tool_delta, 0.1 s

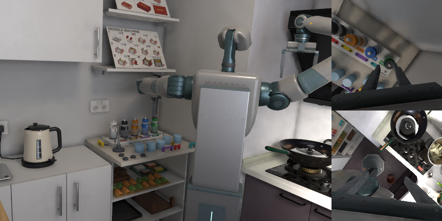R 649 83 1476, 0 100 -1, 94 0 -35, 128. L -54 473 2220, -1 100 0, 19 0 98, 46. Base. Camera 651, 1 19 98, 100 -6 0

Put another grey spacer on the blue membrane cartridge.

R499500500500500500500 L497449492500499501504 B500500500
